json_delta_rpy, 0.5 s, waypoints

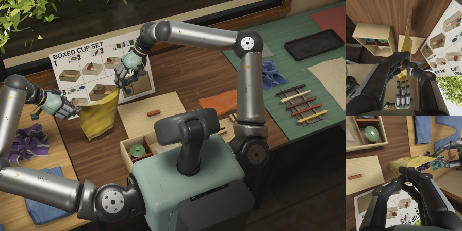R 551 26 321, -7 52 -85, 8 86 51, 0, tips 0 -5 144, 23 -3 145, 0 11 150, -23 -3 145. L 544 223 268, 0 -67 -74, 100 0 0, 0, tips 0 5 145, 23 4 145, 0 -8 149, -23 -14 145. Base. Camera -525 382 1554, 55 -30 -78, -42 -91 5

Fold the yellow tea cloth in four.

{"right": {"position": {"x": 14.4, "y": 9.0, "z": -9.2}, "rotation": {"roll": -3.4, "pitch": 7.2, "yaw": -15.3}, "thumb": {"thumb_x": 0.0, "thumb_y": 7.3, "thumb_z": -2.7}, "index": {"index_x": 0.0, "index_y": -0.1, "index_z": 0.0}, "middle": {"middle_x": 0.0, "middle_y": -13.4, "middle_z": -5.3}, "ring": {"ring_x": 0.0, "ring_y": 0.1, "ring_z": 0.0}}, "left": {"position": {"x": 16.5, "y": 14.0, "z": 2.7}, "rotation": {"roll": 4.6, "pitch": 0.1, "yaw": -0.1}, "thumb": {"thumb_x": 0.0, "thumb_y": -8.4, "thumb_z": -3.9}, "index": {"index_x": 0.0, "index_y": 0.3, "index_z": -0.2}, "middle": {"middle_x": 0.0, "middle_y": 10.8, "middle_z": -4.3}, "ring": {"ring_x": 0.0, "ring_y": 6.3, "ring_z": -1.8}}}
